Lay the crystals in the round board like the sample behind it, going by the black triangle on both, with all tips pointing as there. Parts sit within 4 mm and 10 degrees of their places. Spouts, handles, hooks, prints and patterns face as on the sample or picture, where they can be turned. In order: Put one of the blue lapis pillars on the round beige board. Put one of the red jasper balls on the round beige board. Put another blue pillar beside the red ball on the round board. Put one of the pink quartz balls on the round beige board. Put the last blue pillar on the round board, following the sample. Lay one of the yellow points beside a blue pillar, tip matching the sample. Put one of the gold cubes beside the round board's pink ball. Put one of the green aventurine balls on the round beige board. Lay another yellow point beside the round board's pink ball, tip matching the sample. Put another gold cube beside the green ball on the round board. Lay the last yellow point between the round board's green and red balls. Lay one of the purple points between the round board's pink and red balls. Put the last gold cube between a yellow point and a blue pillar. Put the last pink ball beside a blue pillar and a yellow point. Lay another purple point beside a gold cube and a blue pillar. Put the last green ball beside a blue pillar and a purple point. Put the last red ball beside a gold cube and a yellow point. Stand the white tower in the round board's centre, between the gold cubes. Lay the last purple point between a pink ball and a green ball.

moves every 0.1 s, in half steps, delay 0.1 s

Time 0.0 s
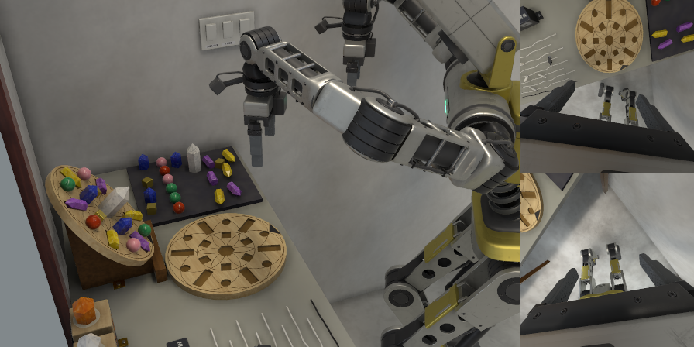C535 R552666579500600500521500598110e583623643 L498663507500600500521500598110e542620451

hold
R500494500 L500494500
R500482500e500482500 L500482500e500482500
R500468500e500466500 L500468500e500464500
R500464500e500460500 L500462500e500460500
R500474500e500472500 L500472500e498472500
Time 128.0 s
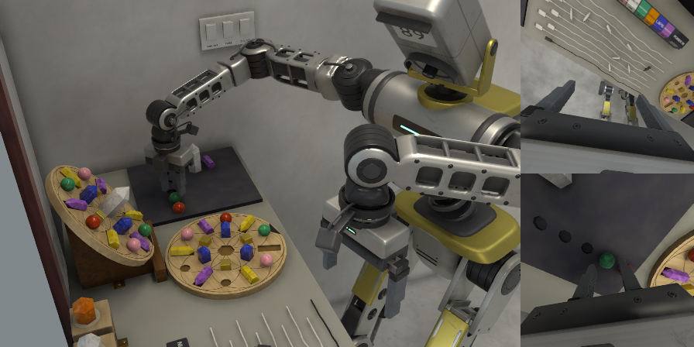C535 R439726558500600500589500454040e495655601 L531655401500600500439500579110e602613399

R500526500
R500518500
R500508500
hold
hold
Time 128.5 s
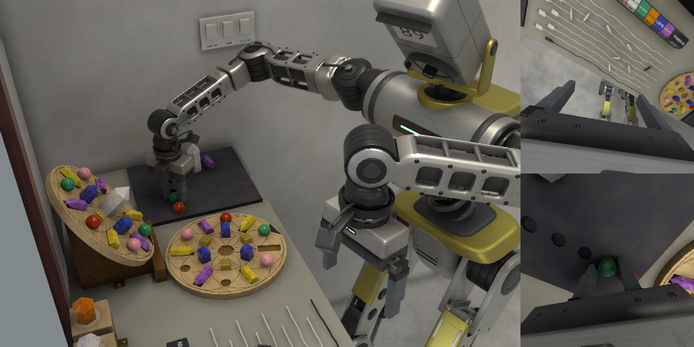C535 R439731559500600500589500454040e494656601 L531655401500600500439500579110e602613399

R500500500500500500460
hold
hold
hold
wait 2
R500480500
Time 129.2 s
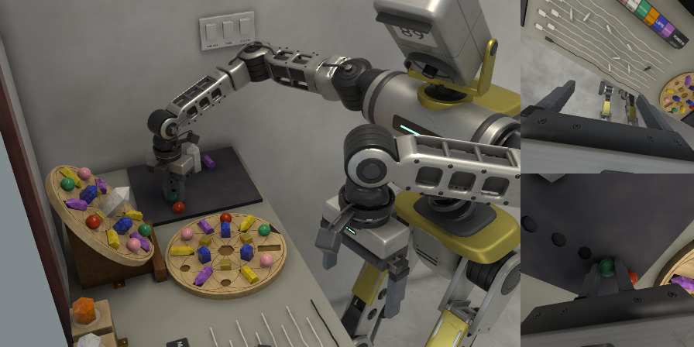C535 R439731559500600500589500454027e494656601 L531655401500600500439500579110e602613399

R500456498
R502432490
R505422476
R510428449
R517442418
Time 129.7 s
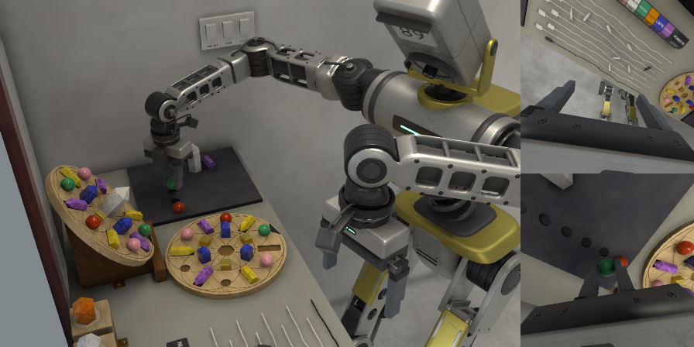C535 R440714553500600500589500454027e494653601 L531655401500600500439500579110e602613399

R521460398e462502456
R524476393e460504447
R524488391
R524500391
R524510391
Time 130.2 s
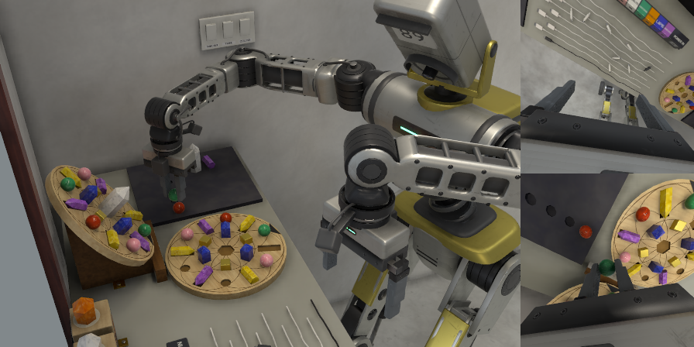C535 R446708528500600500589500454027e486655590 L531655401500600500439500579110e602613399

R524520391
R523532395
R522544402
R516556422
R512560443
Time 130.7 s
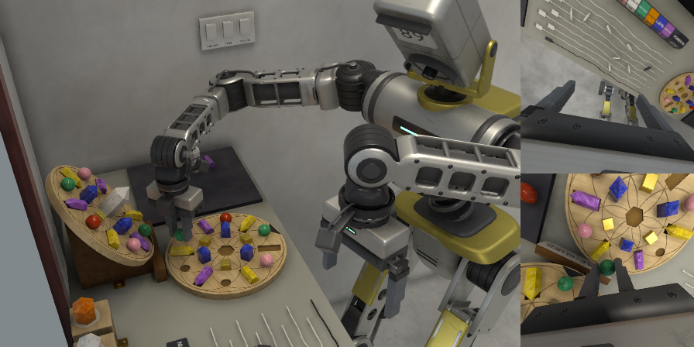C535 R452716500500600500589500454027e478661569 L531655401500600500439500579110e602613399

R506552469
R503538486
R501520496500500500500
hold
hold
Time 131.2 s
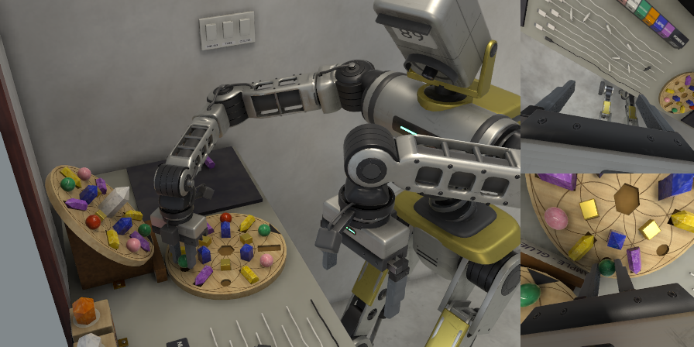C535 R453726494500600500589500454027e477666562 L531655401500600500439500579110e602613399

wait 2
R498504502
R498508502
R498512502
R500512500
R502510500
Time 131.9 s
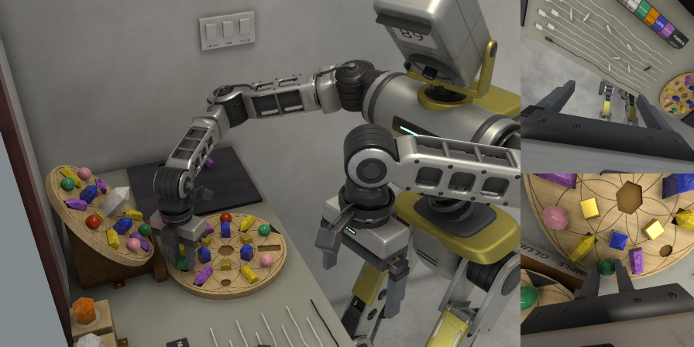C535 R452728494500600500589500454027e477666562 L531655401500600500439500579110e602613399

R502506500500500500510
hold
R500502500
hold
R500496500
R500480500
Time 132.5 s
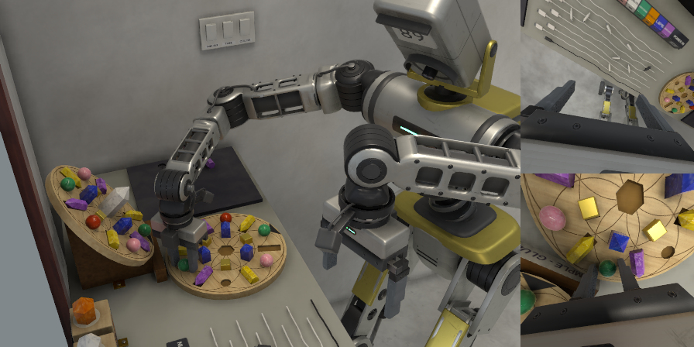C535 R452729494500600500589500454037e477667562 L531655401500600500439500579110e602613399

R499460506500498500500
R494450531500492500500
R488450561500484500503
R484462587500474500500
R482474598500470500500
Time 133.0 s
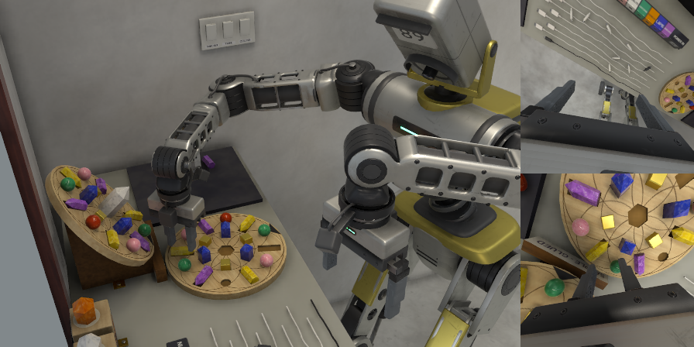C535 R451719503500600500592500462040e478663568 L531655401500600500439500579110e602613399

R481484606500474498500
R480492608500480498500
R482500609
R482504607
R482510596
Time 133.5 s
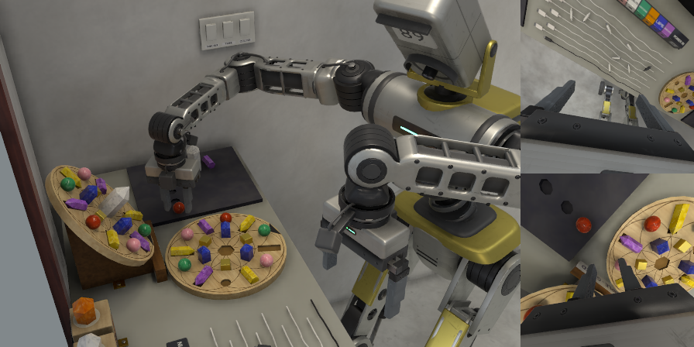C535 R446716532501600500598500479040e486658589 L531655401500600500439500579110e602613399

R485516583
R490522557
R493522533
R497514514
hold
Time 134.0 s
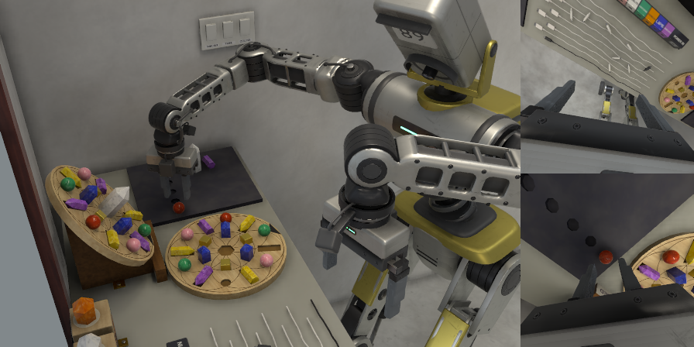C535 R443721548501600500598499478040e493655599 L531655401500600500439500579110e602613399

hold
R500500500
R500502500
R498518500
R498534500
R498540500
R498534502
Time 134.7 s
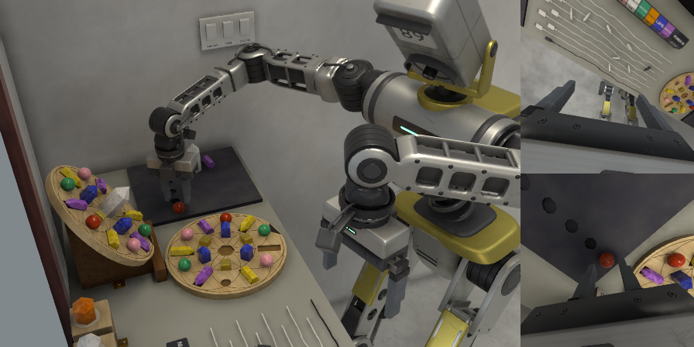C535 R443725548501600500598499478040e492657598 L531655401500600500439500579110e602613399

R500526500
R500518500
hold
hold
hold
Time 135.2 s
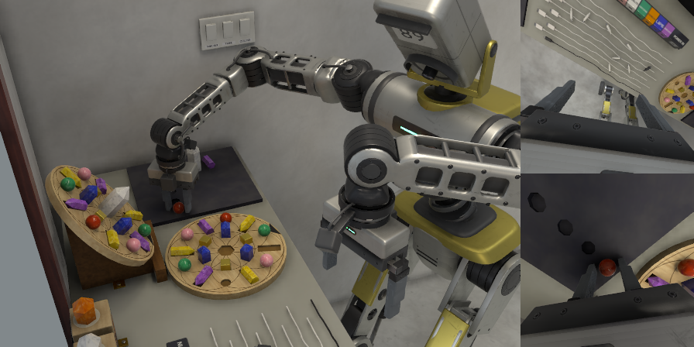C535 R443731548501600500598499478040e492658597 L531655401500600500439500579110e602613399

R500500500500500502460
hold
R500500500
hold
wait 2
R500480498
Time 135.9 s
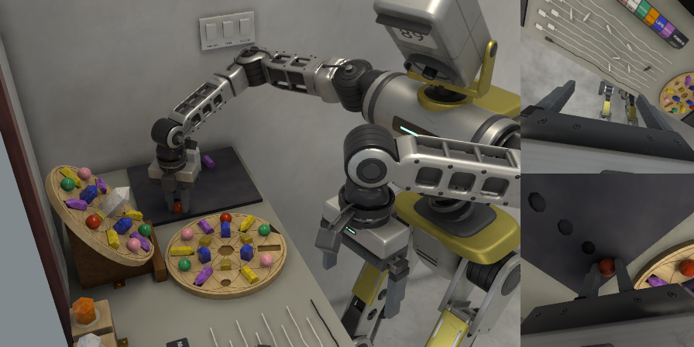C535 R443731548500600500598500478027e492658598 L531655401500600500439500579110e602613399

R503458495
R514448472
R527448446e488490487
R540458422
R547468408
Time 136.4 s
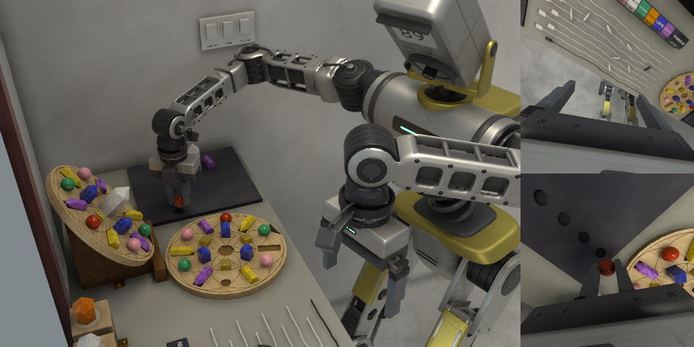C535 R446721542500600500598500478027e491656597 L531655401500600500439500579110e602613399

R551480400
R551486398
R551492398
R551496400
R551498400
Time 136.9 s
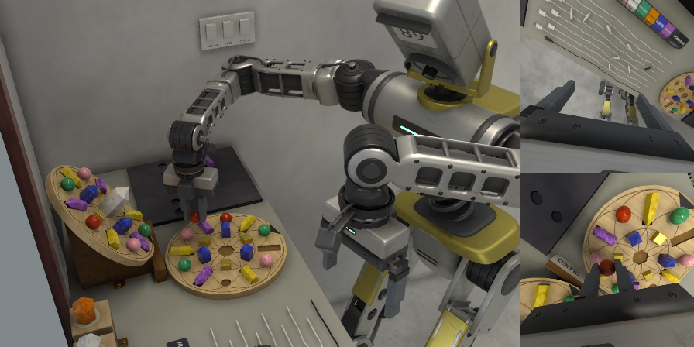C535 R459715516500600500598500478027e483659584 L531655401500600500439500579110e602613399

R551502398
R551508398
R548516404
R538530424e493516425
R527544448e498514449
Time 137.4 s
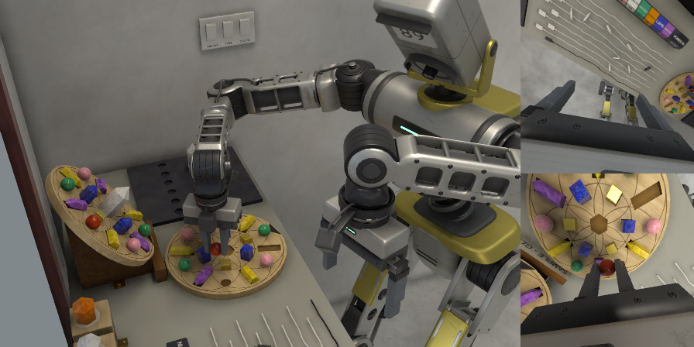C535 R472717490500600501598500478027e477664561 L531655401500600500439500579110e602613399

R513544474e503520474
R506536491e504518493
R500520500
R500508502
hold
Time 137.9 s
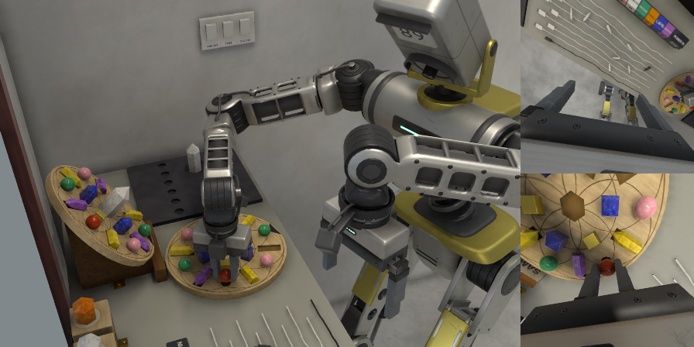C535 R476726482500600500598500478027e477668554 L531655401500600500439500579110e602613399

hold
R498504500
R498508500
R500510500
R500512500
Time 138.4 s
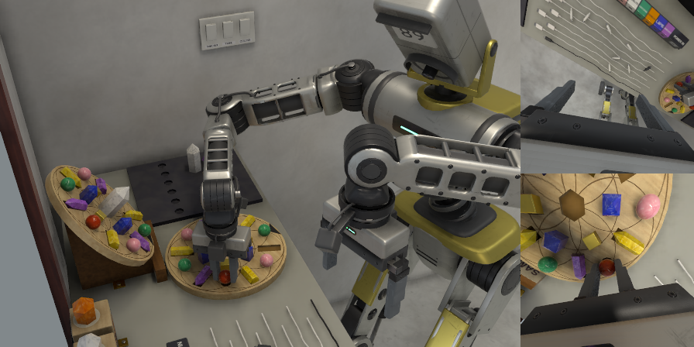C535 R476727482500600500598500478027e477669555 L531655401500600500439500579110e602613399

R500510500
R500506500500500500510
hold
hold
hold
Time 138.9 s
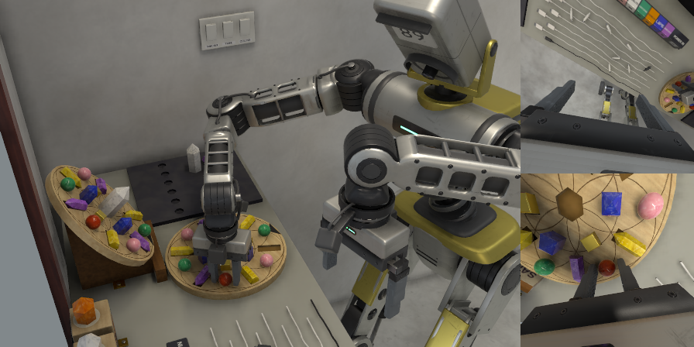C535 R476729482500600500598500478037e477669554 L531655401500600500439500579110e602613399

R498498502
R500480502
R499458504
R494440521500498500500
R489434545500494498506
R482440568500492498500
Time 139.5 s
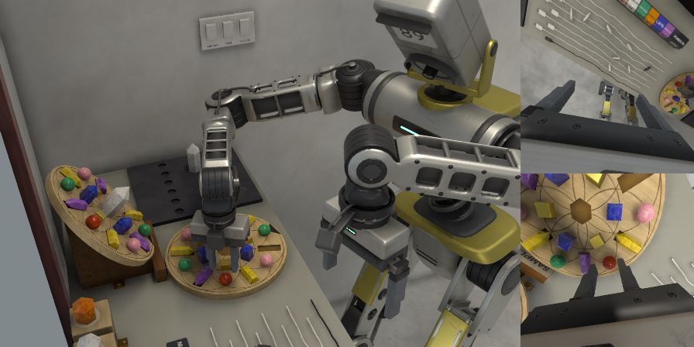C535 R475719486500600500598500479037e477666557 L531655401500600500439500579110e602613399

R479452583500490500500
R477464593500490500500
R477470595500490500500
R476476597502490500500
R476480597502490500500
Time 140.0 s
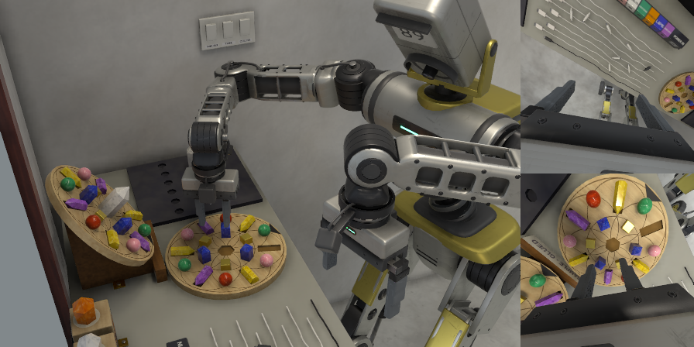C535 R468708511500600500599500489043e482658582 L531655401500600500439500579110e602613399

R476484597500490498500
R474486599500490498500
R476490599500490500500
R476492599502490500500
R476492599502490500500
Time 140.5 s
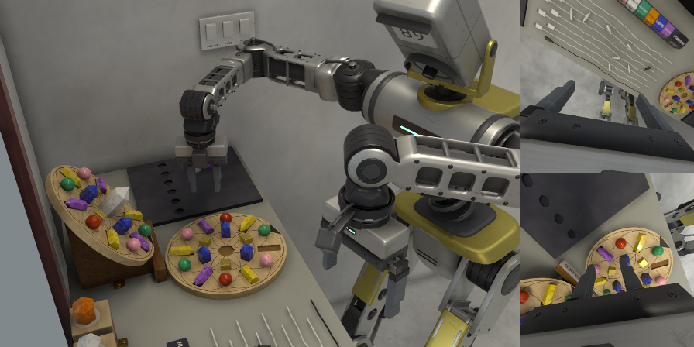C535 R462704538500600500600500499043e495652602 L531655401500600500439500579110e602613399

R474494599500490500500
R475496601500490500500
R475496601500490500500
R476498599500490500500
R476502599500488500500
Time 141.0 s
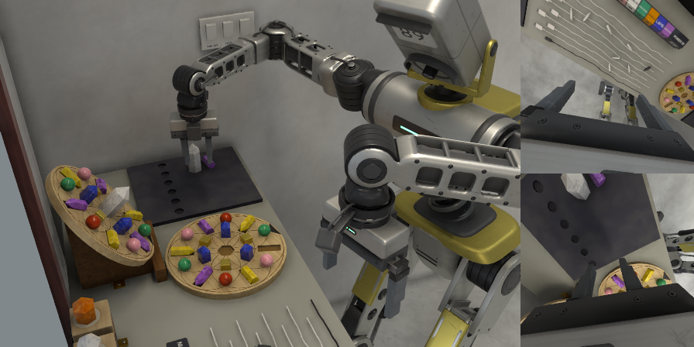C535 R456703564500600500600500508043e509646613 L531655401500600500439500579110e602613399

R474504599502488500500e534494521
R474506599502490500500
R477510591500490500500
R481514582500490500500
R486516558502492500500
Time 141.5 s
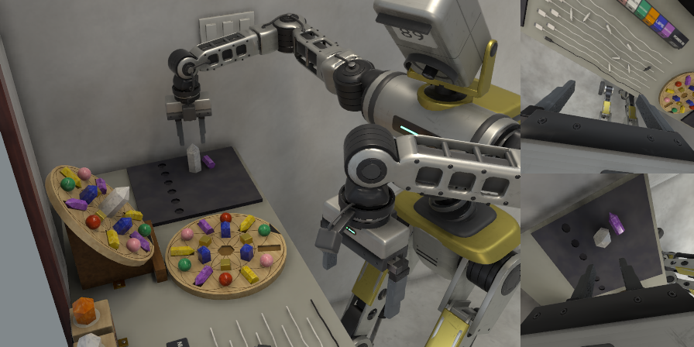C535 R450706589500600500598500518043e516644617 L531655401500600500439500579110e602613399

R491516535502494500500
R497510516
hold
hold
R500500500
R500504500
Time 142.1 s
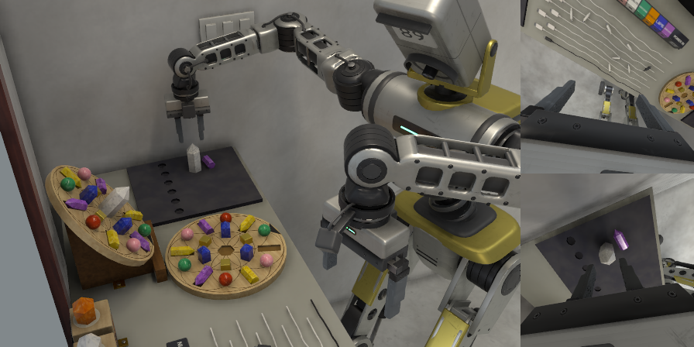C535 R448708594500600501598500520043e516644617 L531655401500600500439500579110e602613399

R500526502
R500550502500502500500
R500560500
R502556500
R502542500
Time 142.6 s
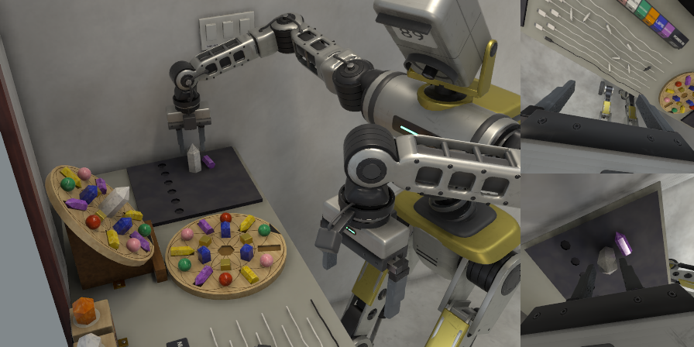C535 R449719595501600501598499519043e514644616 L531655401500600500439500579110e602613399

R500528500
hold
R500504500
hold
R500500500500500500460
R500500500500500500460
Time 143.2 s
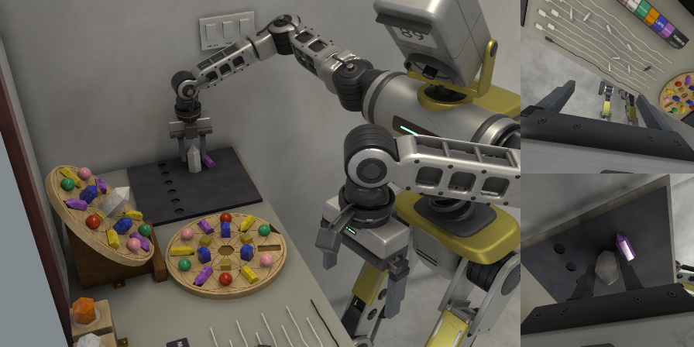C535 R449723595500600501598500519043e513645616 L531655401500600500439500579110e602613399

R500500500500500500462
hold
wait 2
R500478500
R501458494
R508444473500498500500e511500506
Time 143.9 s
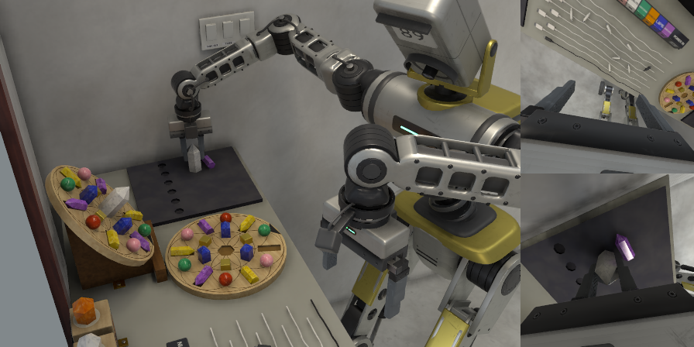C535 R449720594500600501598500519032e514644616 L531655401500600500439500579110e602613399

R515442446500494500500e505502503
R522450423500492500500e498504500
R528462410500490500500
R530474402500488500500
R530482400500488500500
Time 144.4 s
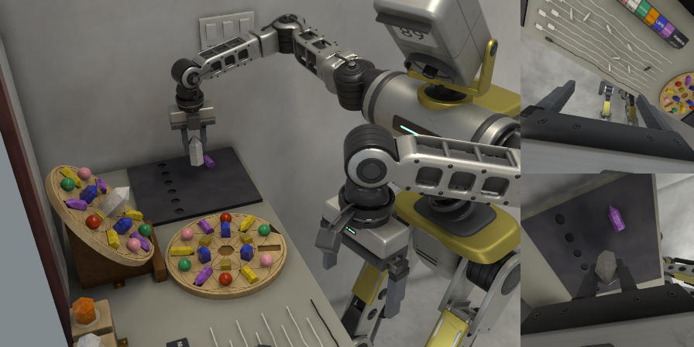C535 R454708577500600501597500526032e513645616 L531655401500600500439500579110e602613399

R531486398498488498500
R531490398498488498500
R531494398500490500500
R531496398500490500500
R531500398498488500500
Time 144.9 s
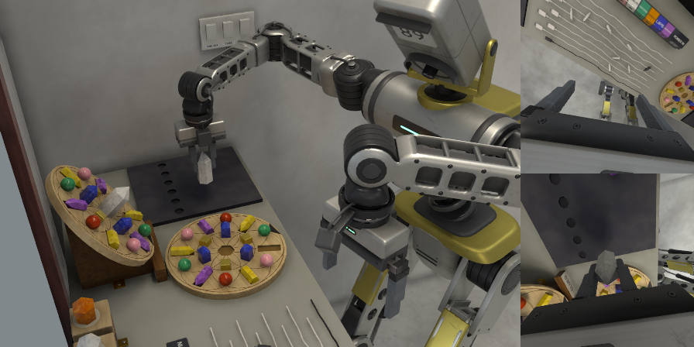C535 R462705550500600501593500536032e501649608 L531655401500600500439500579110e602613399

R530504400498488500500
R530506400500488500500
R531510398500488500500e443520429
R531518398498490500500
R529524406500490500500
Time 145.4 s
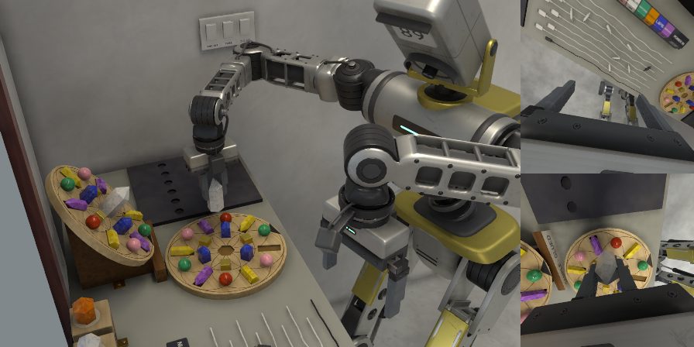C535 R469706525500600501589500545032e489654594 L531655401500600500439500579110e602613399

R523542427500488500500
R514554452500488500500
R507552477498492500500
R503538495498494500500
R500520502
